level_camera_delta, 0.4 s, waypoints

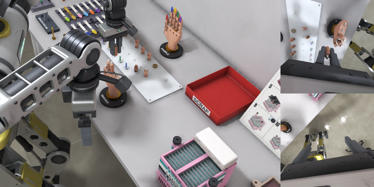R -89 601 487, 0 100 0, 10 0 -99, 110. L -47 772 958, 0 100 1, -84 1 -54, 16. Base. Camera 1758, 4 72 69, 100 -6 0

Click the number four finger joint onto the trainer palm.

R500500500 L501471429499500500484 B500500500
